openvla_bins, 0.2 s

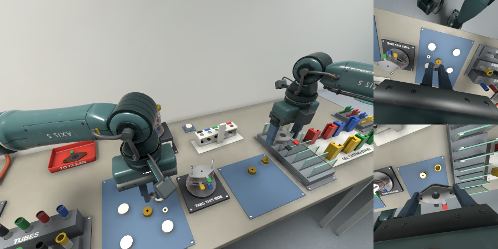R 284 39 525, 0 80 60, 93 -21 29, 82. L -78 155 393, 0 79 61, -94 21 -28, 14. Base. Head 0 37. Camera 505, 0 -80 -60

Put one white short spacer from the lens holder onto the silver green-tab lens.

128 128 128 128 128 128 172 154 109 141 128 128 128 20 128 128 128 128 128
